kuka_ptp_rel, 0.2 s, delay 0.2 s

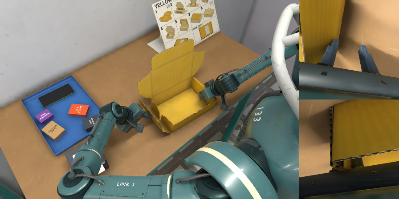R joints 77 44 -117 112 30 -59 95, 463 -182 24, 51 0 -86, 0 100 0, 9. L joints 63 49 -86 90 107 -51 27, 470 139 63, 1 -61 -79, 0 79 -61, 43. Torso joints 480. Base. Camera 3 415 879, 52 -34 -78, -55 -83 -1

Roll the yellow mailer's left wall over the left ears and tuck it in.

R: PTP_REL {A1 0.00, A2 0.02, A3 0.00, A4 0.05, A5 -0.04, A6 -0.03, A7 0.03}
R: GRIP(7.3)
L: PTP_REL {A1 1.41, A2 0.43, A3 -0.15, A4 1.78, A5 -1.04, A6 -0.77, A7 2.50}
L: GRIP(44.7)
